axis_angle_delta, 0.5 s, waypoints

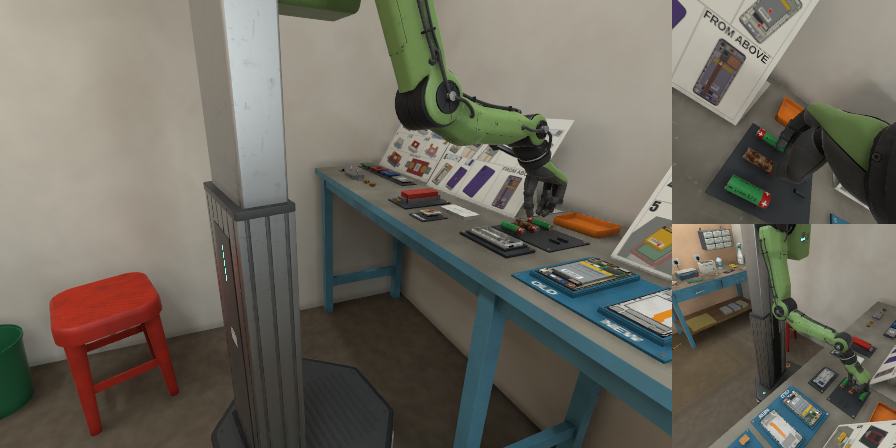R 540 -246 57, -1 -1 -100, 98 -21 -1, 21, tips 15 27 124, 23 63 125, 6 62 125, -10 41 65. Base. Camera -298 -671 319, 48 80 -35, 86 -52 0

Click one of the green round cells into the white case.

position: 4.2 0.7 -0.8; rotation: 0.28 -0.56 0.78 1.0; gripper: 2.1; thumb: -0.1 0.2 0.0; index: 0.0 0.1 0.0; middle: 0.0 0.2 0.1; ring: 0.0 -0.1 0.1
base: 0.0 0.0 0.0
